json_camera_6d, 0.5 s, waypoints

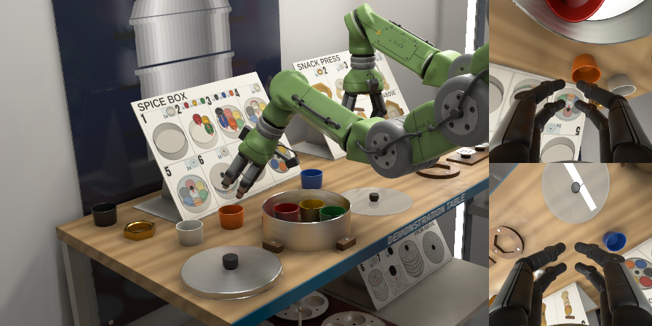R 292 -86 1536, 6 95 31, -99 10 -14, 13, tips 18 -14 146, 18 14 147, -18 14 146, -18 -14 146. L -17 50 1375, -44 77 46, -36 32 -88, 15, tips 18 16 146, 18 -16 146, -18 -15 146, -18 15 146. Base. Camera 562, -6 -95 -31
{"right": {"position": [0.292, -0.086, 1.536], "rotation": [0.163, 0.300, -0.940, -0.985, 0.103, -0.138], "gripper": 0.013, "thumb": [0.018, -0.014, 0.146], "index": [0.018, 0.014, 0.147], "middle": [-0.018, 0.014, 0.146], "ring": [-0.018, -0.014, 0.146]}, "left": {"position": [-0.017, 0.050, 1.375], "rotation": [0.821, 0.554, -0.137, -0.362, 0.319, -0.876], "gripper": 0.015, "thumb": [0.018, 0.016, 0.146], "index": [0.018, -0.016, 0.146], "middle": [-0.018, -0.015, 0.146], "ring": [-0.018, 0.015, 0.146]}, "base": [0.000, 0.000, 0.000]}

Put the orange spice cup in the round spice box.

{"right": {"position": [0.291, -0.086, 1.534], "rotation": [0.161, 0.300, -0.940, -0.985, 0.102, -0.135], "gripper": 0.013, "thumb": [0.018, -0.014, 0.146], "index": [0.018, 0.014, 0.147], "middle": [-0.018, 0.014, 0.146], "ring": [-0.018, -0.014, 0.146]}, "left": {"position": [-0.034, 0.078, 1.387], "rotation": [0.821, 0.554, -0.138, -0.362, 0.319, -0.876], "gripper": 0.015, "thumb": [0.018, 0.015, 0.146], "index": [0.018, -0.015, 0.146], "middle": [-0.018, -0.014, 0.146], "ring": [-0.018, 0.015, 0.146]}, "base": [0.000, 0.000, 0.000]}
